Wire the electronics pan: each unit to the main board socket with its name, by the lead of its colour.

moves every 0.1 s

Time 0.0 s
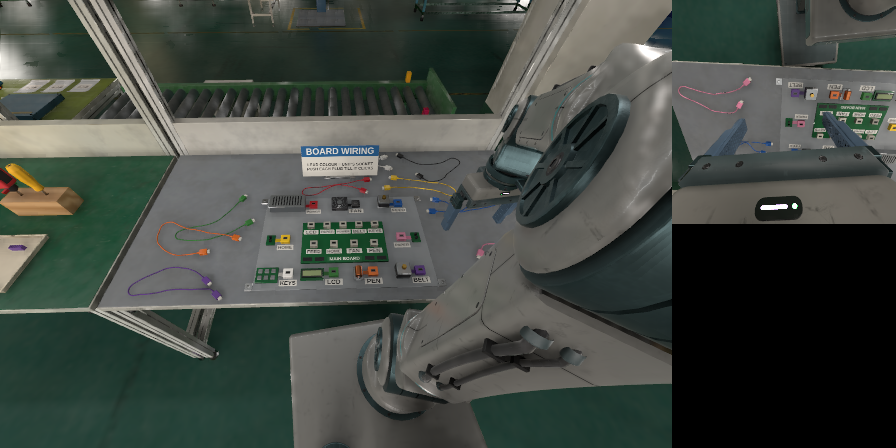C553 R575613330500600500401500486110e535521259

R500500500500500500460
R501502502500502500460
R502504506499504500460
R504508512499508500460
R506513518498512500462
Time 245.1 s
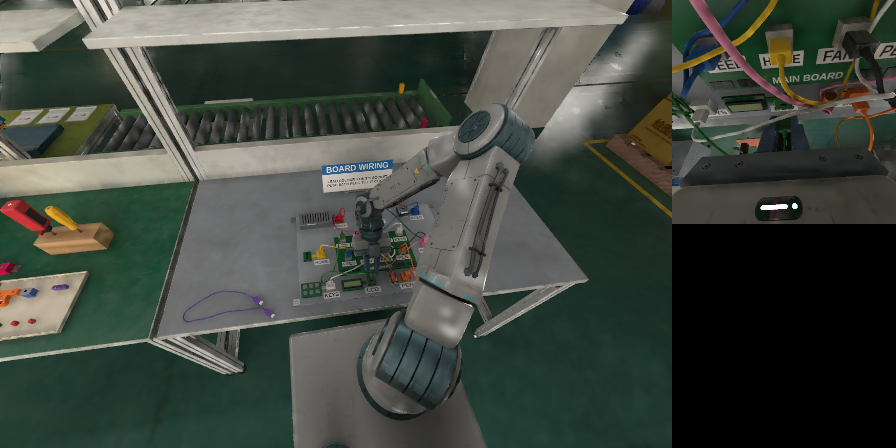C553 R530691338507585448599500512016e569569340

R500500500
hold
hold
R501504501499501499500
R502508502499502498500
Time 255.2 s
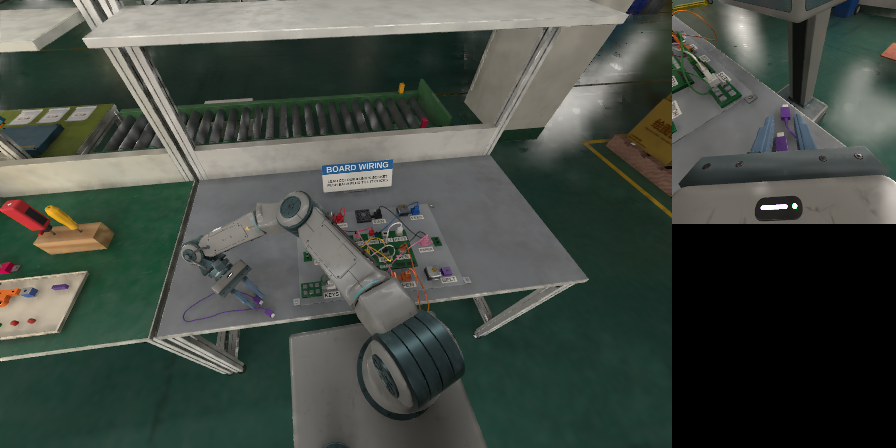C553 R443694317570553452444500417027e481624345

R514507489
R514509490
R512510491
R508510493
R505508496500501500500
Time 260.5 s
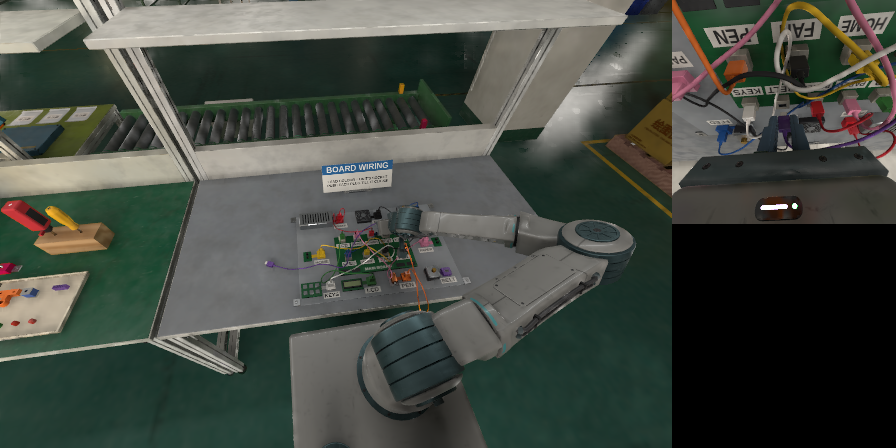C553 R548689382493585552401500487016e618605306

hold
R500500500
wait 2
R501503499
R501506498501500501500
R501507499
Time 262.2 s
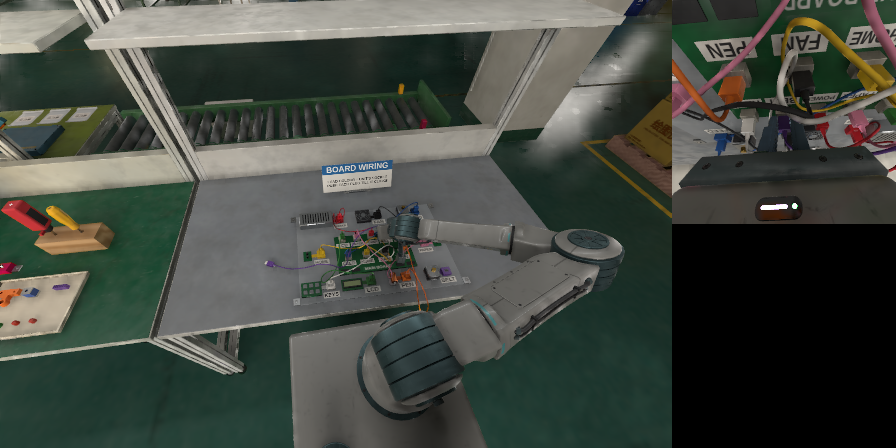C553 R548695383493584553401500488016e619611306

R500513500496501499500
R500508500498500500500
R500502500499500500500
R500501500
hold
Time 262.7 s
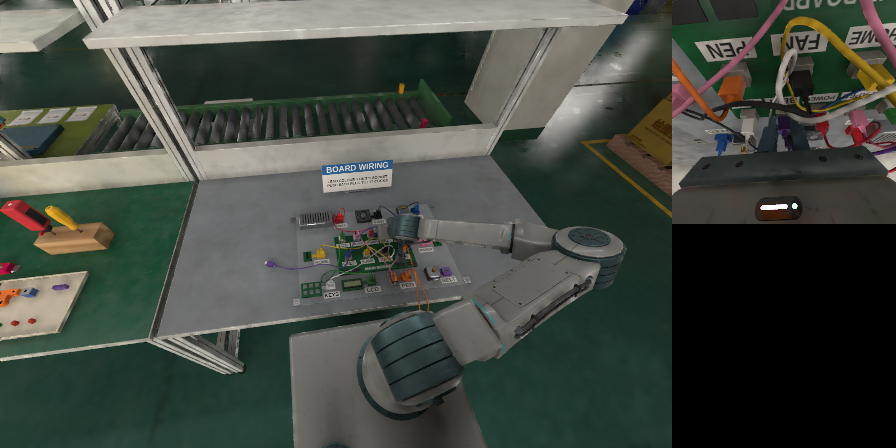C553 R548695382494585553401500488016e619610306

hold
R500501500500500500511
hold
hold
hold
R500498499
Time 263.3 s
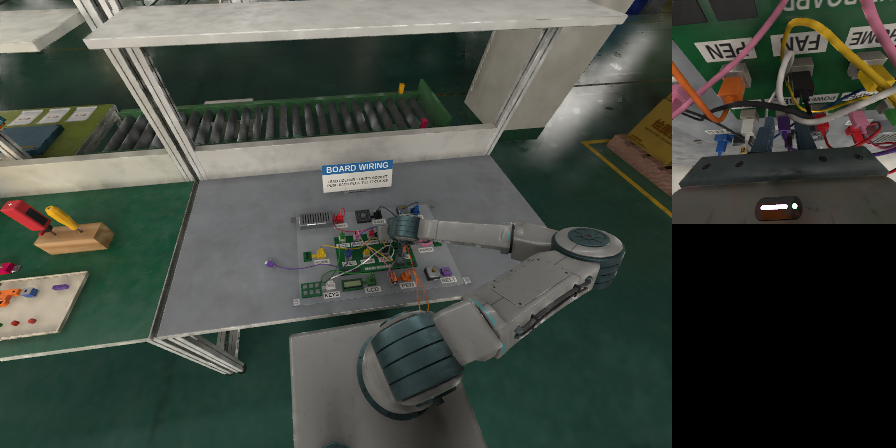C553 R548695382494585553401500488027e619610306

R500494496e502496496
R501487493499501500500e502490494
R502481491498501500500e500481494
R501476490495503500500e497472497
R501472492492506499500e491465504
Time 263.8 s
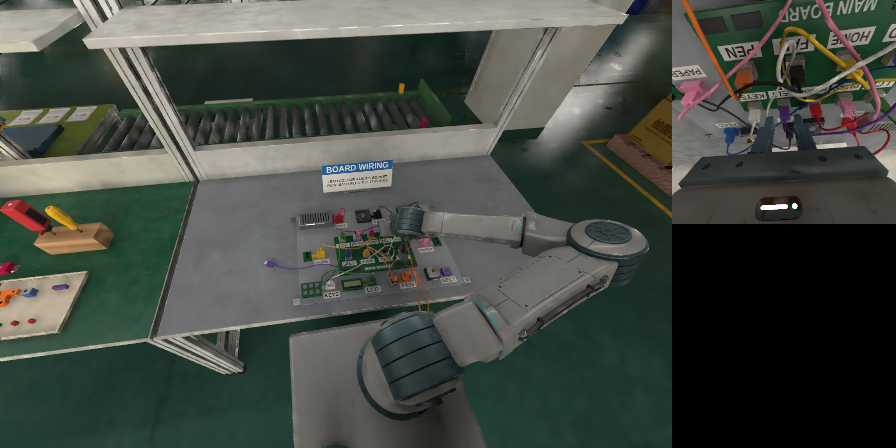C553 R549685378496587548400499492027e619601303

R498472494489508499500e487463510
R492474494486510499500e483466516
R484479493485511500500e479475523
R476486493485511501500e478484528
R472492492485511501500e478492530
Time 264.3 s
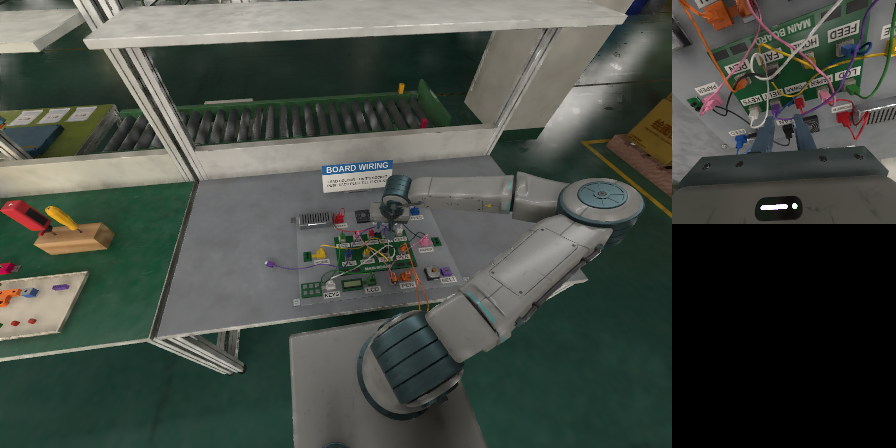C553 R541674374502597524401500512027e610586313

R471496492485512501500e478500531
R470498492486512502500
R471500492486512503500
R471501492486512504500
R470502492487512505500
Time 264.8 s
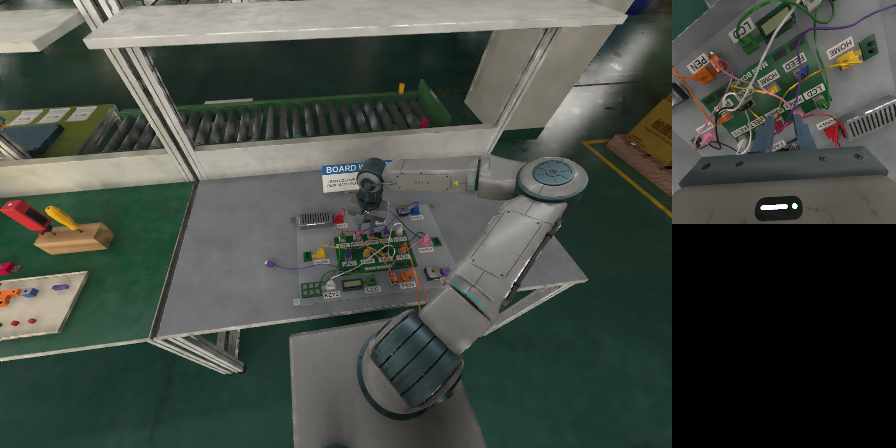C553 R524673370499600497406500534027e598587328

R470502491488512505500e486514519
R471501492488513505500e488516517
R471501492488513506500
R471502492488513507500
R470502492489513507500
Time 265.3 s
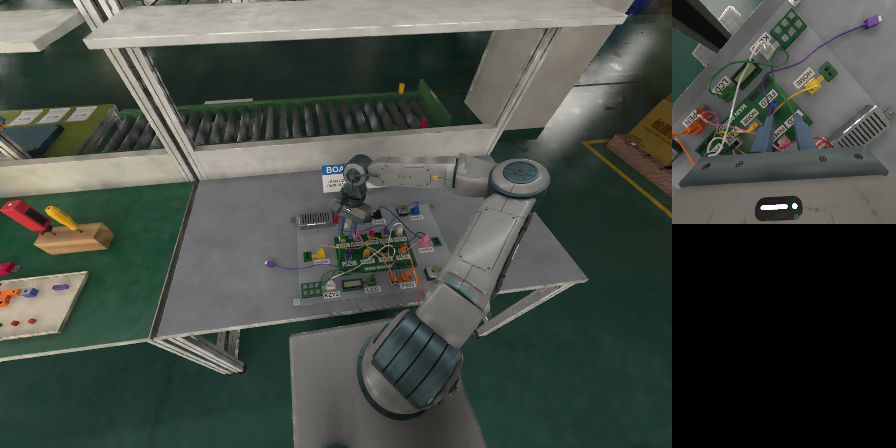C553 R508674365485596476417501556027e592595337

R470501492490513507500
R470501492490514508500
R471501492491514509500
R471501492492514509500e501521503
R470501491492515509500
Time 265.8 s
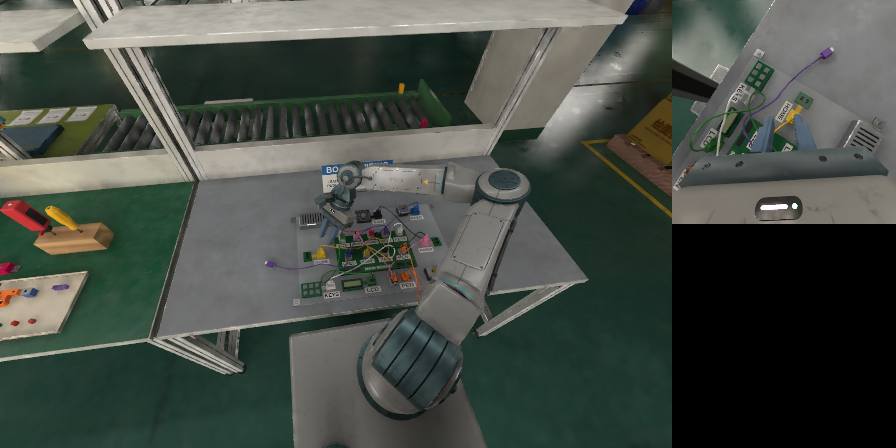C553 R491675361463587467435501576027e590604341

R470501492493515509500
R470501492494515509500
R470501491494515510500
R471501492495515510500
R471502492496516509500
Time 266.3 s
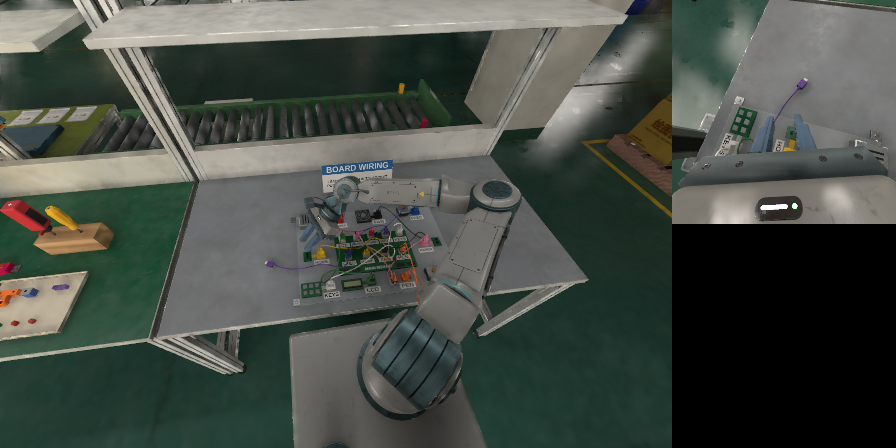C553 R475675357440575472459501591027e590612341

R471504492497516509500
R471506492497516509500
R471509492498517508500
R476510493499515507500
R484509495499511505500
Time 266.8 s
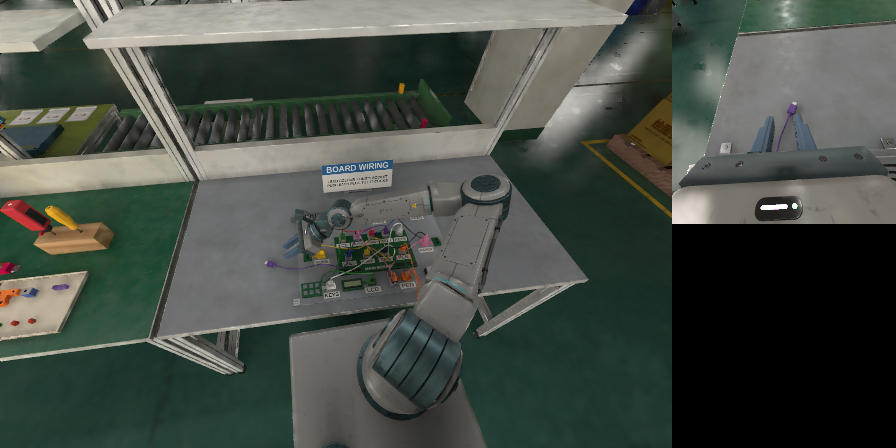C553 R460680353424564489487501599027e587611344

R489509497500509504500
R489510491498506503500e459447514
R489511492498507503500e431427515
R491517501500514504500e418437513
R494520504502518505500
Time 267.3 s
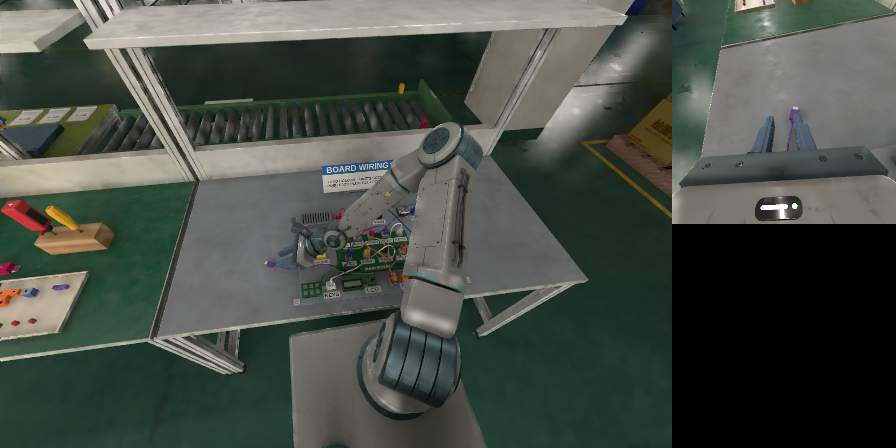C553 R455687351419558504506502600027e559584351

R498519503502518505500
R500515502501516504500
R500510501501512502500
R500506500501508501500
R500503500500505501500
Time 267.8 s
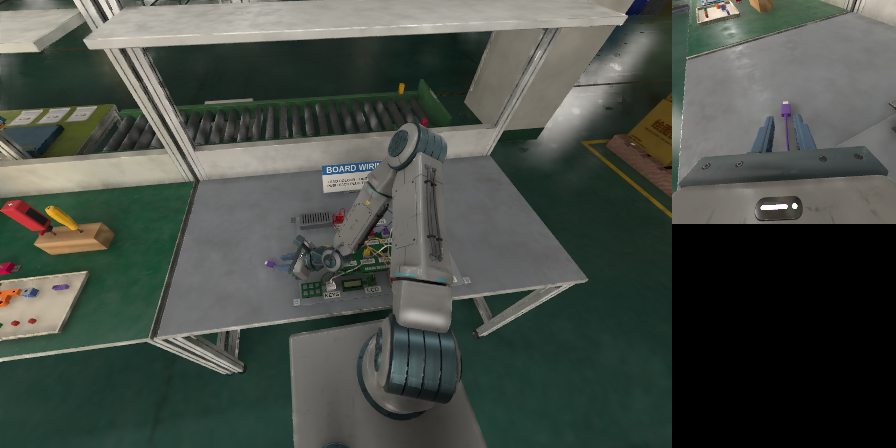C553 R455694351419554524528500596027e544586355

hold
R500500499500501500500
hold
hold
hold
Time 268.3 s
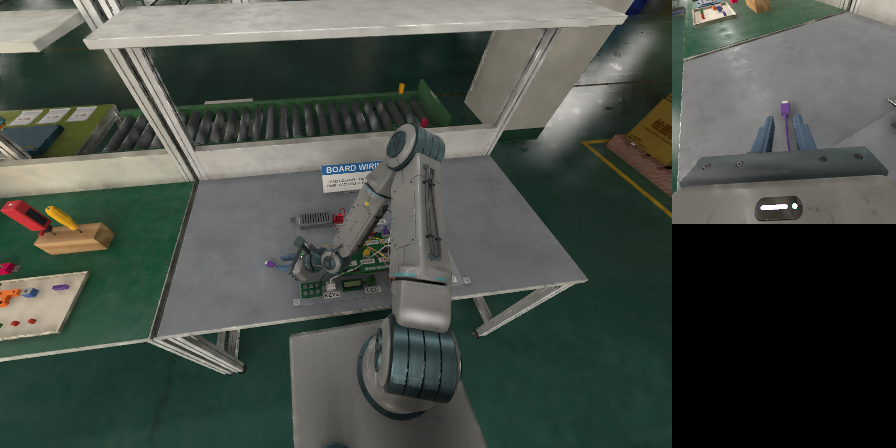C553 R455694351419554525530500595027e543586355

R496501502
R491502503
R486504505
R483506506500501500500
R483509506e487512504
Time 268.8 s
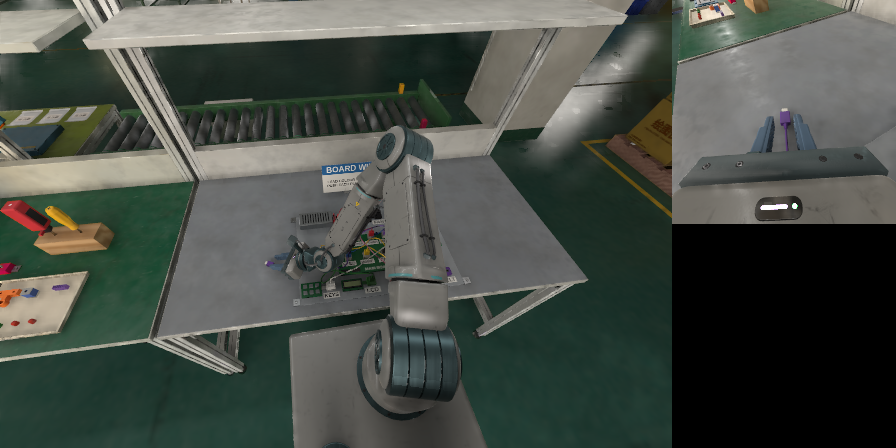C553 R448696354419554525530500595027e538588357

R485510505
R490509504
R495508502
R498506501
R499503500
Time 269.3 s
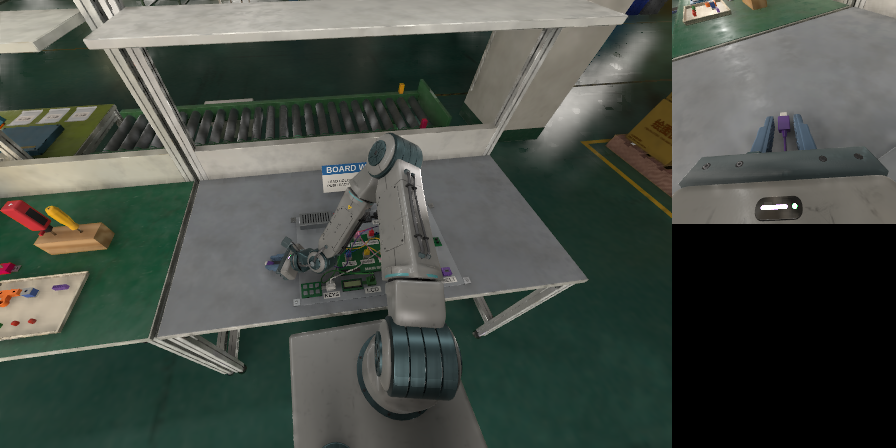C553 R444700355419554526531500595027e534593358

hold
R500500500
R500500500500500500473
hold
hold
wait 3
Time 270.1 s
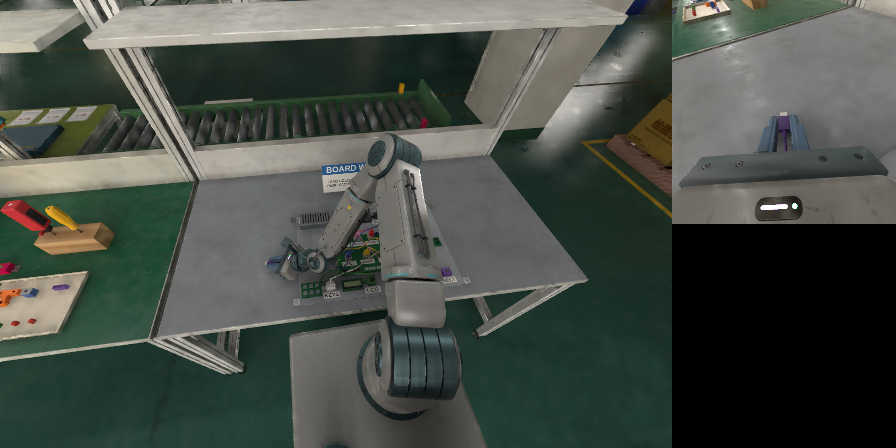C553 R444700355420554526531500595016e534594358

R500495500
R501489500500499499500
R501482500500497497500
R501475500499494496500
R504468500498490493500e516460484
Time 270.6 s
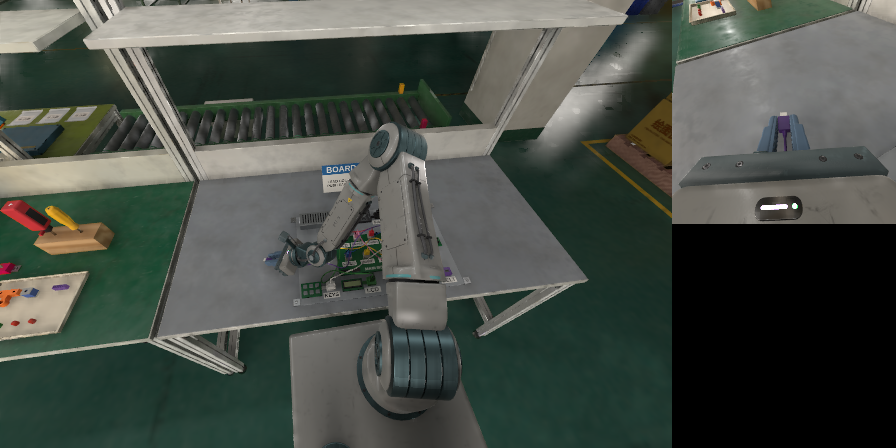C553 R444694355420556523527500596016e534584355

R511463499498488491500e527458480
R522463498498486490500
R533467497498485489500
R543477498499485489500
R548486499500485489500e577522486
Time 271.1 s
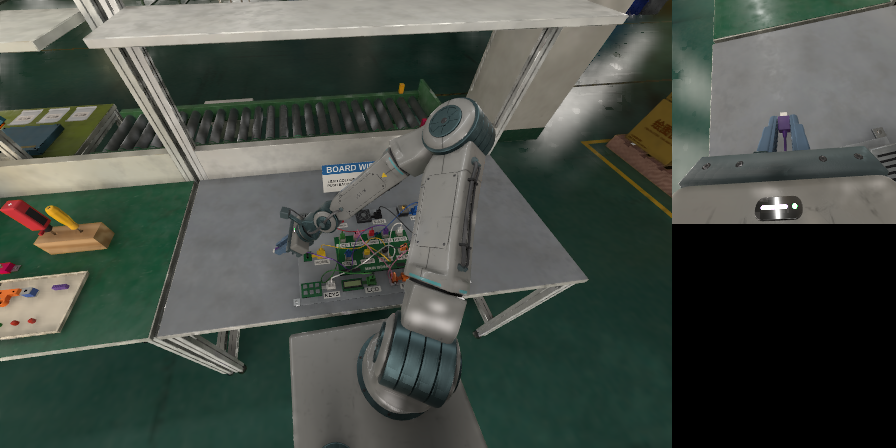C553 R458675354431572500501501600016e561570344

R550493499501485489500e566524484
R550497497501485489500
R550499497502484489500
R550499497502484489500
R550499497503485489500
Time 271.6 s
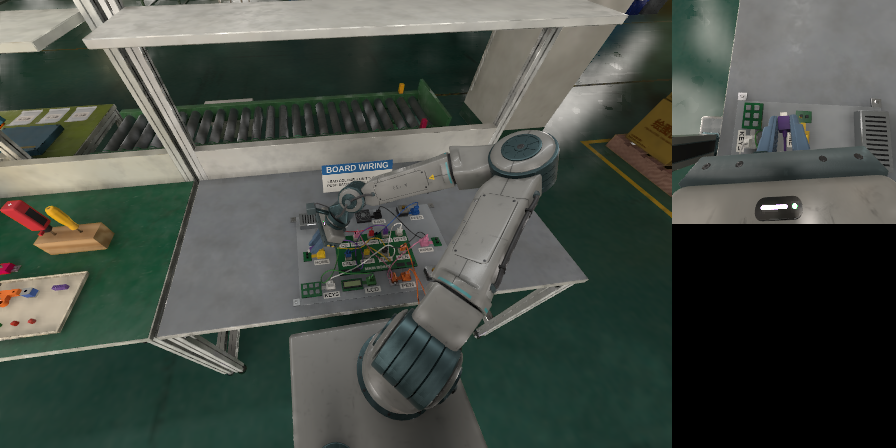C553 R486673352450585486473500596016e587578334

R550499497504485489500
R550500496504485489500
R550500497505485489500
R550499497505485490500
R550499496506485490500
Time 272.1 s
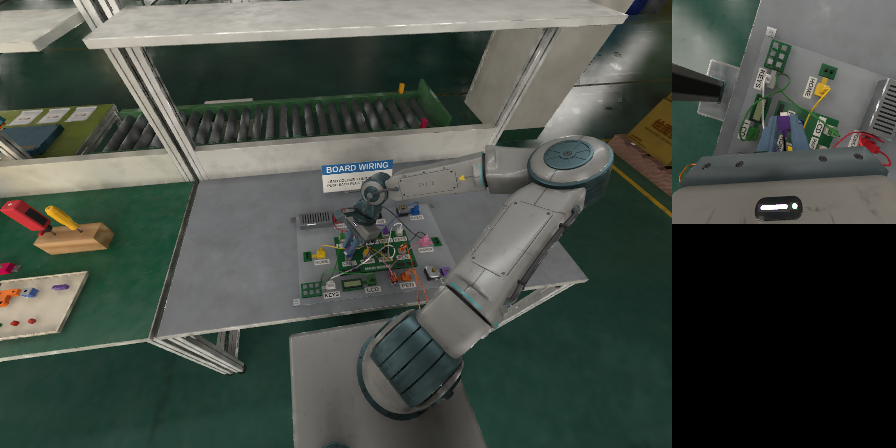C553 R514672350473595483447500585016e596573322

R551500496507485490500
R550500497507485491500
R550499497507485492500
R550499497508485492500
R550499497509485492500
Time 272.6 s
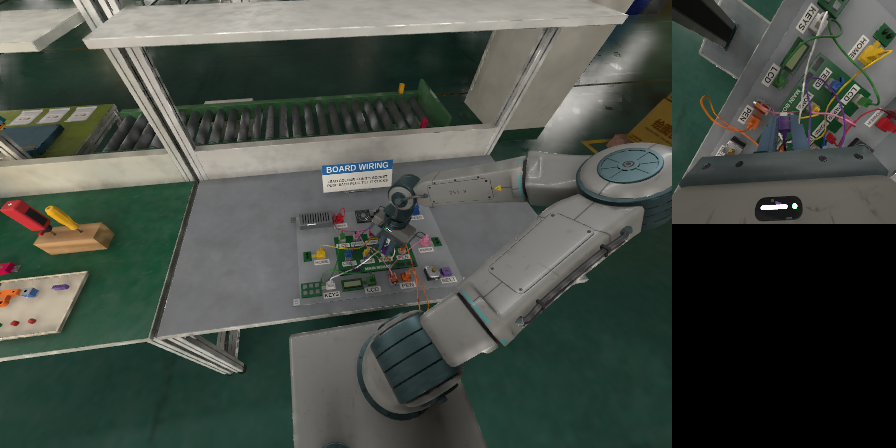C553 R541672348493599492425500567016e602565306

R550499497509485492500
R550499497509485493500
R550498497510486494500
R550499497510486495500e511495455
R550500497510485495500e512501454
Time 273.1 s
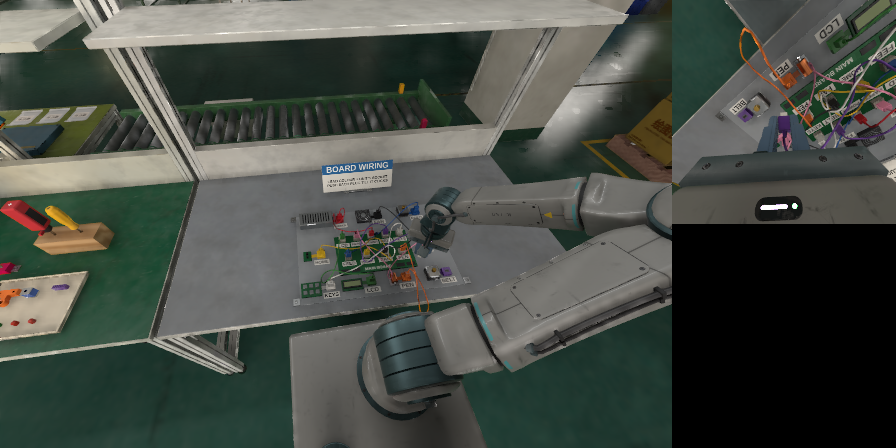C553 R570671347505599510410500543016e607560283

R549505497511485496500e512506455
R547510497512485496500e513512457
R539519498512486497500e516521464
R530527499511486498500e519530470
R519529500511485498500e519535474
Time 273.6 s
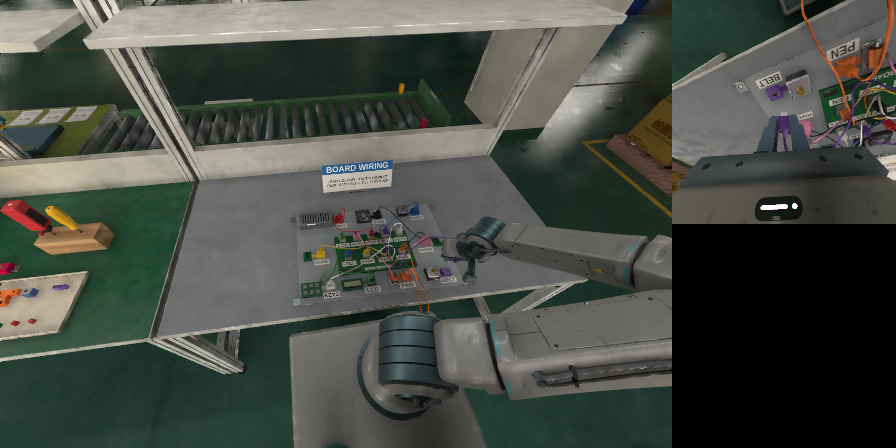C553 R593679345505595532401500516016e615569262

R509526500512485499500e517537474
R502521500512487500500
R500515500510488500500
R500509500507491500500
R500505500505493500500
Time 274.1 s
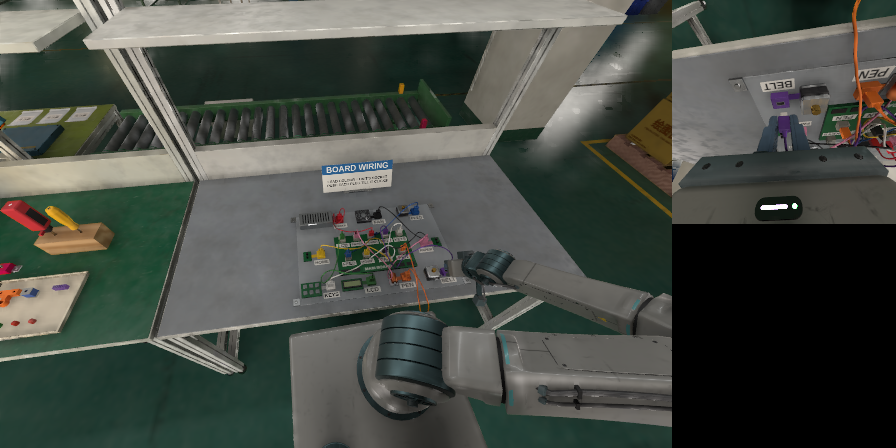C553 R595690345497587549400500492016e621584251

R500503500504496500500
hold
hold
hold
hold
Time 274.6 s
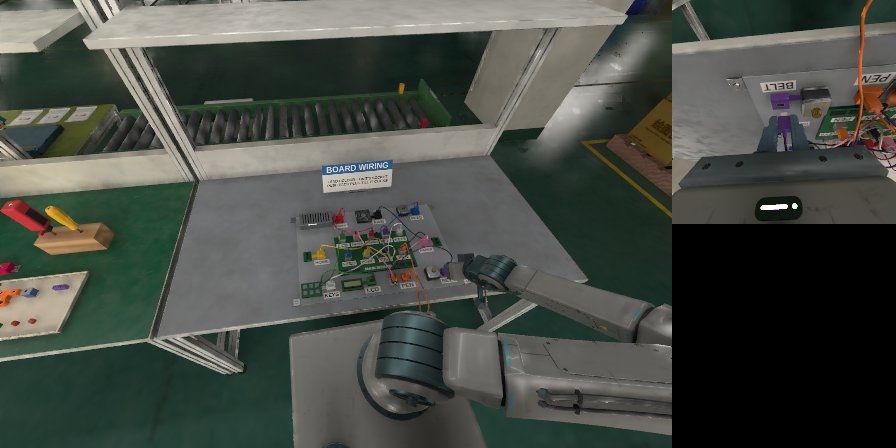C553 R595691345495585552401501489016e622586248

R502504499501500500500
R504508498502500500500
R503508498
R501506499501500500500e502512494
R500505501e502510496
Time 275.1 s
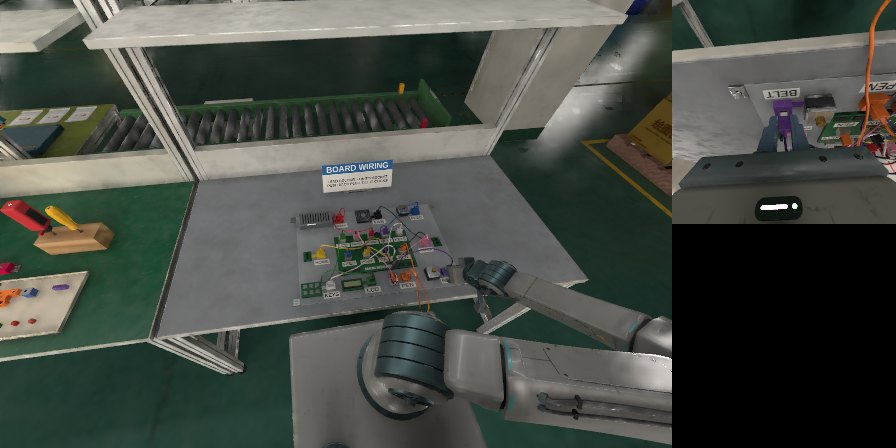C553 R596694344495584554401501489016e623591246

R500504501e502507498
R500504500
R500506500
R500510500499500500500
R500515500497500500500
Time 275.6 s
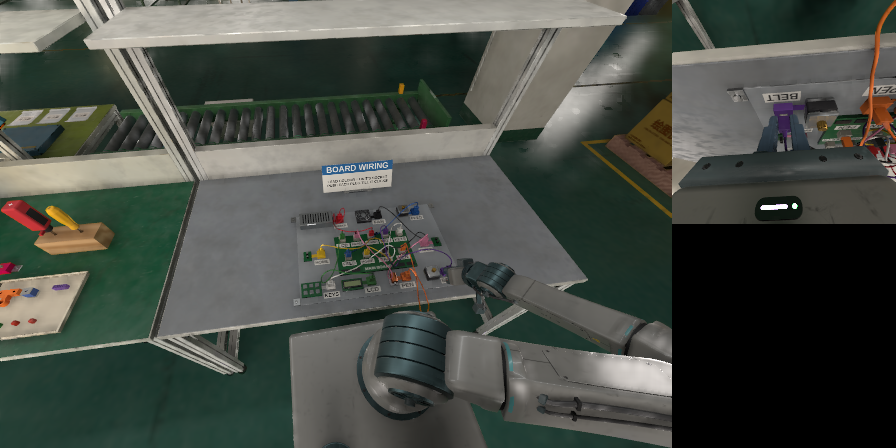C553 R596697344495583555401502488016e623595245

R500515500
R500513500
hold
R500512500
R500507499497501500500
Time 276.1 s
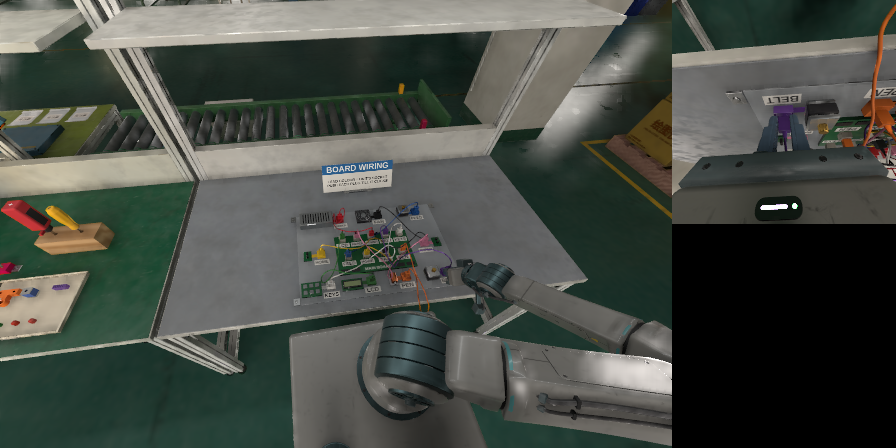C553 R597697344494583555401501488016e624595246

R500502499499501500500e500501500
R500500500e500501499
R499500500499500500500e501500500
hold
hold
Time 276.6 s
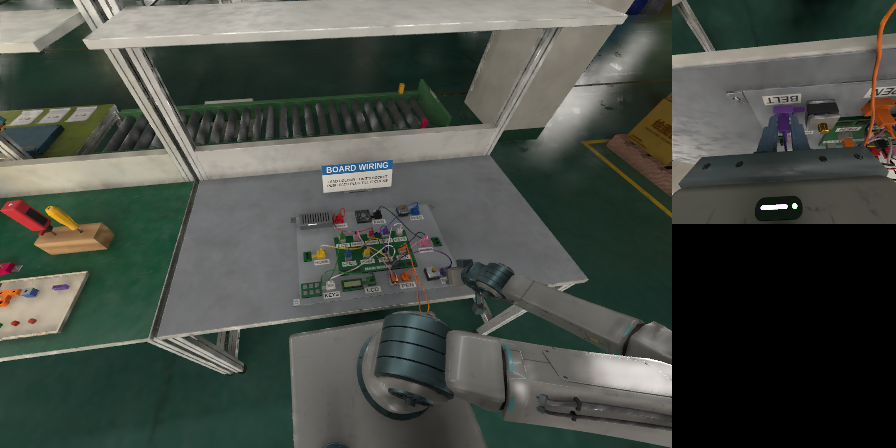C553 R596697344495584554401501489016e623596245

R499500500500500500511
hold
hold
hold
R501500499
R501496497
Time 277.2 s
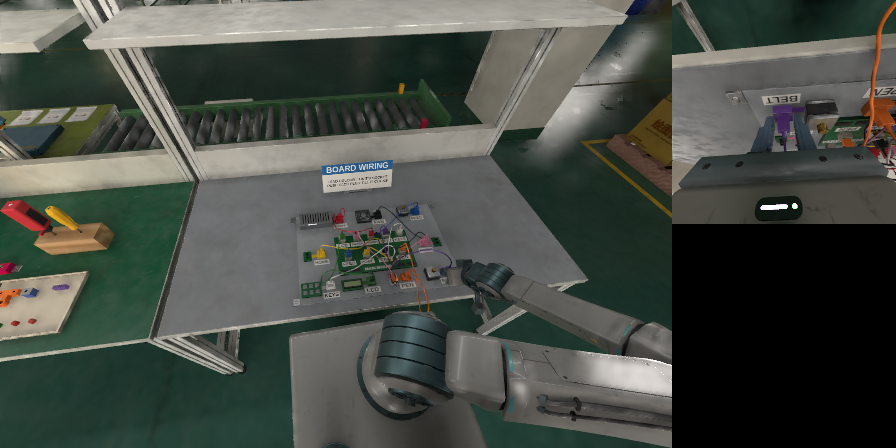C553 R596697344495584554401501489027e623596245

R501491495
R500484493498500500500
R500477492496500500500e488457506
R500469492496500500500
R501464492496500500500
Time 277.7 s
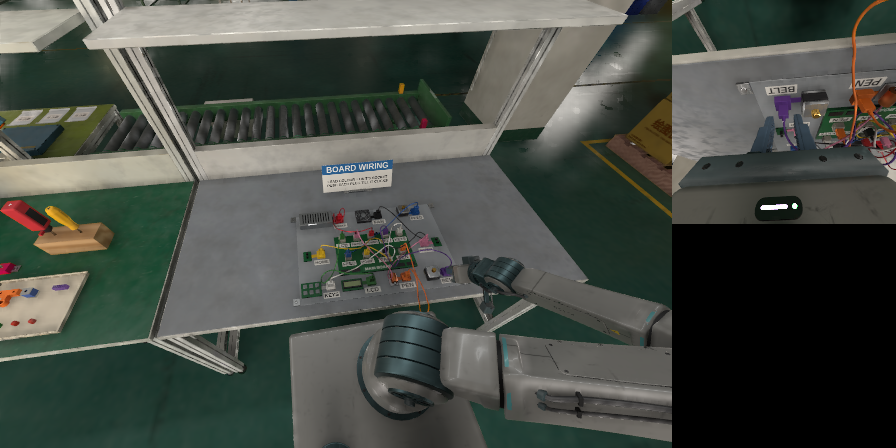C553 R596686340495586551401501489027e617577247

R500466494495499500500e464432525
R499471498496499499500e465445523
R501474499497500499500e469460512
R501472498497500500500e481481489
R500469499496500500500e499506464
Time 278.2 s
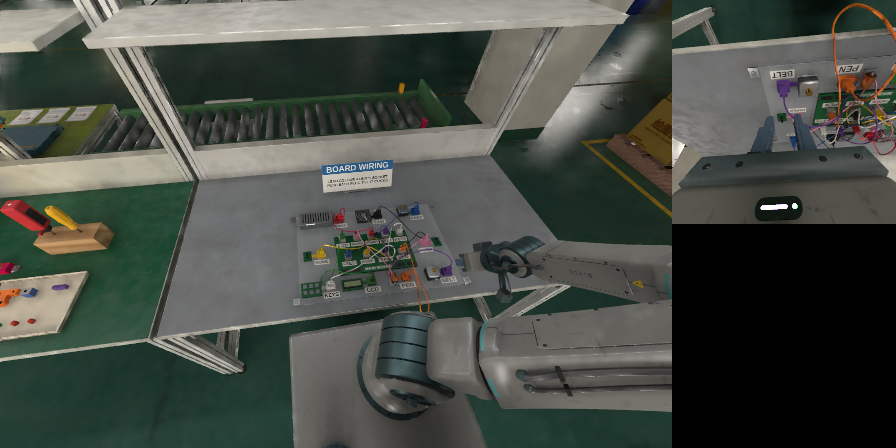C553 R597671338496589545401501489027e601551253

R499472498495500500500e511522459
R500479498496500500500e512525469
R500488500497500500500e508517484
Re504507495
hold
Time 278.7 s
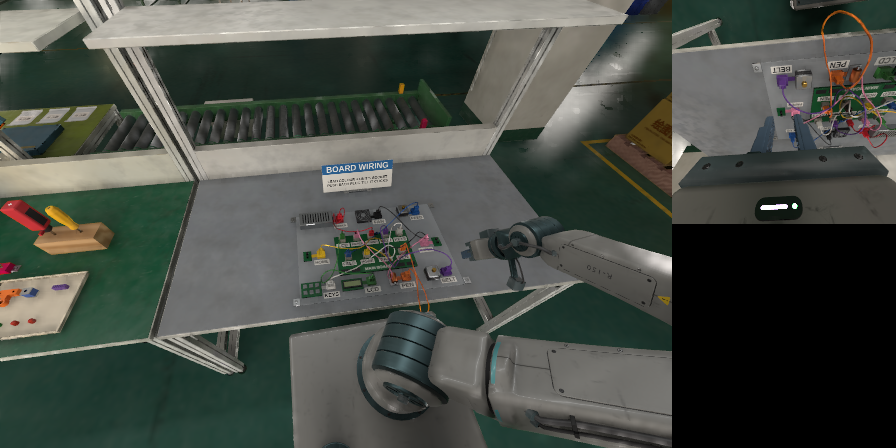C553 R597659338496592539401501488027e605559240

hold
R496500501
R490500502499499500500
R482501504498495500500
R475502506497493499500
